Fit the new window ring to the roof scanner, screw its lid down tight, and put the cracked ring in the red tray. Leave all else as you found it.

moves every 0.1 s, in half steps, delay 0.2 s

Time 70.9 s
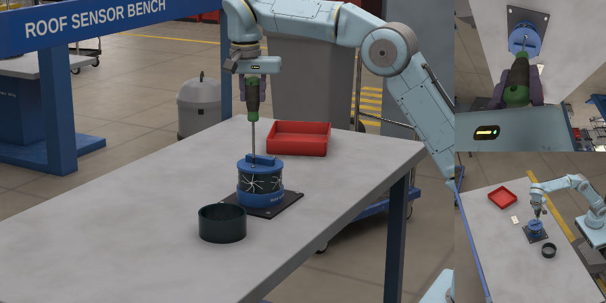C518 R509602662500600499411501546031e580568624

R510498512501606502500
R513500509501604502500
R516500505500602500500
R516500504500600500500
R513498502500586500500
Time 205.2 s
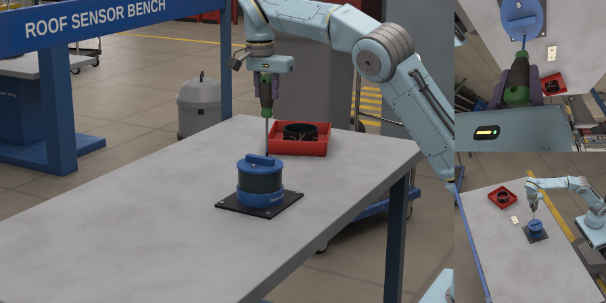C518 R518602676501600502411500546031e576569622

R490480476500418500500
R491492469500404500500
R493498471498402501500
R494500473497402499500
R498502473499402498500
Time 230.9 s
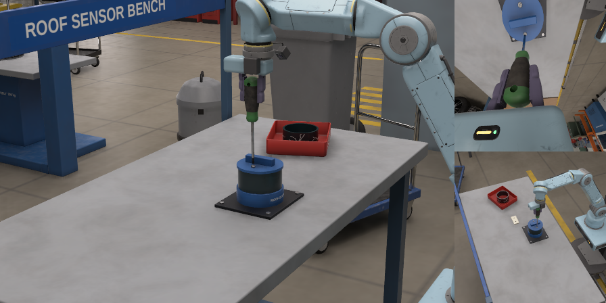C518 R516603659500600499591500459031e590563626

R500512500500500500500
hold
hold
R497510497498528501500
R496510495500560500500
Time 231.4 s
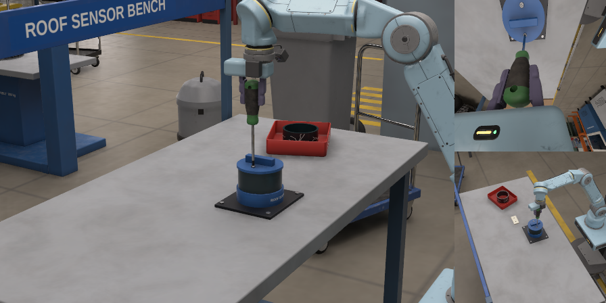C518 R516604659499600499592500460031e590562626

R491510492499582498500
R489510491499592498500
R487510491500598500500
R487510493498602501500
R484508496497602499500
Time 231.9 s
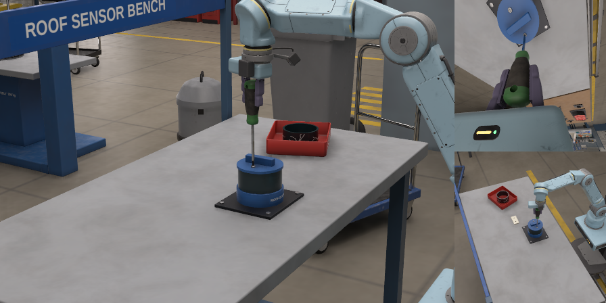C518 R515604658498600500548501412031e588562622

R485508498497602499500
R485508498497604499500
R486508502498606501500
R485508505498608501500
R488508508496610501500
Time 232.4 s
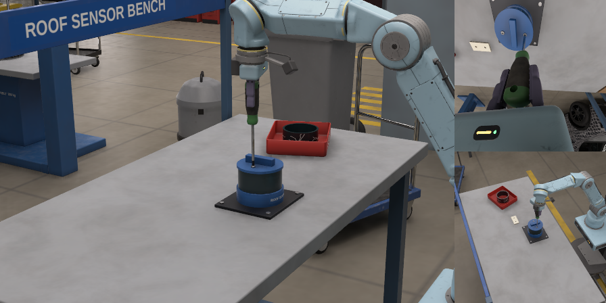C518 R511604657498600502456501410031e583564619

R488508510496612501500
R491508511496612501500
R493508511498612501500
R497508511499614503500
R500508513497614503500
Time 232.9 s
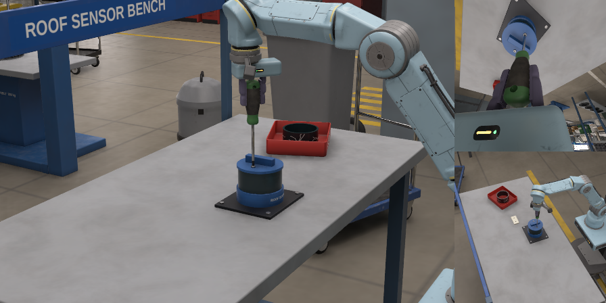C518 R509604661501600503400501503031e577568618

R502508512497614503500
R504508511499614503500
R506508506499612504500
R510508505499612504500
R509508503501612504500
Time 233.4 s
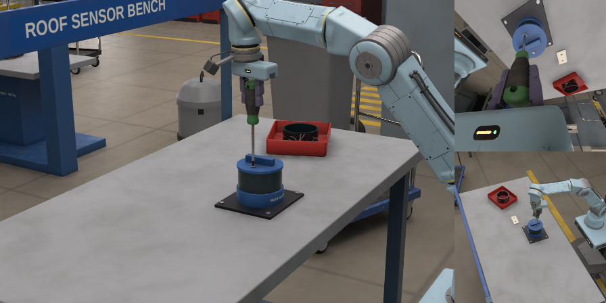C518 R511605664502600501446500584031e574569616

R511508501501614502500e489502472
R508504500501598502500
R504494499501556502500
R497486499501506502500
R490486501501448504500
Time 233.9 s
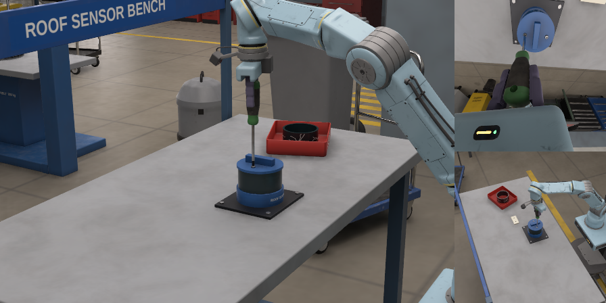C518 R514605665503600499537500593031e572570611

R485496500501406502500
R485500498499392498500
R486500496499390498500
R487502493498390501500
R488500489498388501500
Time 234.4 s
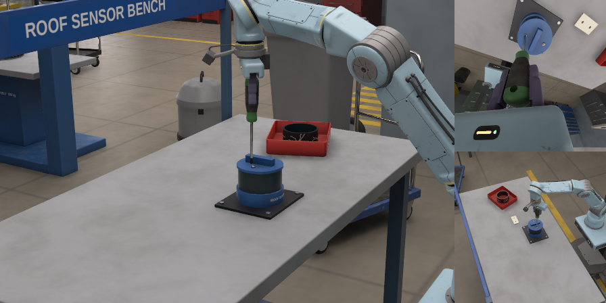C518 R511603664501600501471500596031e573570615

R491498486500390500500
R494500487500390500500
R498500486499390498500
R500500485499390498500
R504500484500390500500
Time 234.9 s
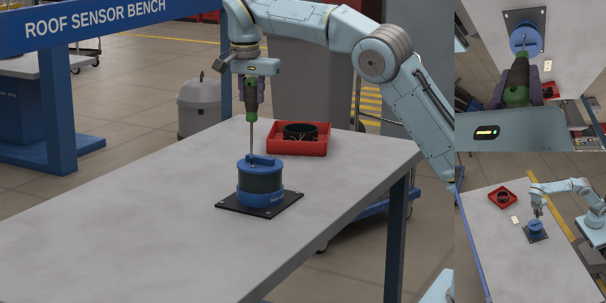C518 R509603661500600501402500521031e576568618

R507498487500388500500
R509500487500390500500
R512500490500394500500
R515498493500396500500
R513500496500396500500
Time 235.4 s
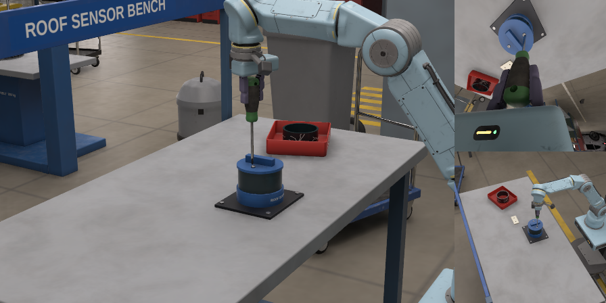C518 R511603657499600501441500419031e582565620

R514500498500398500500
R513500500500400500500
R512500505499398498500
R513498507500400500500
R511498507498404501500
